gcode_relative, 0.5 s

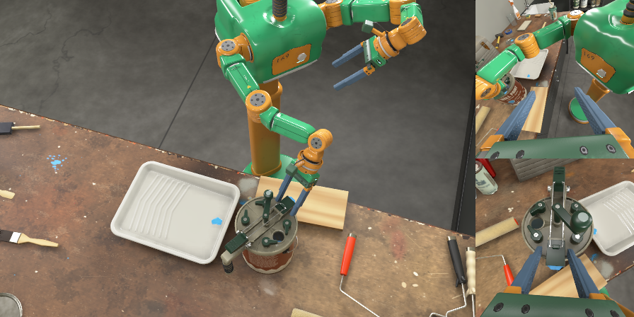R 521 -222 220, 20 -53 -82, -97 -24 -8, 51. L 315 48 421, -30 -68 -67, -87 48 -9, 80. Camera 1051 -521 1492, -49 16 -85, 42 90 -7

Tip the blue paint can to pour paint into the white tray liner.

T1 G91 G1 X-4.6 Y10.6 Z22.8
T2 G91 G1 X0.8 Y-0.8 Z-0.2
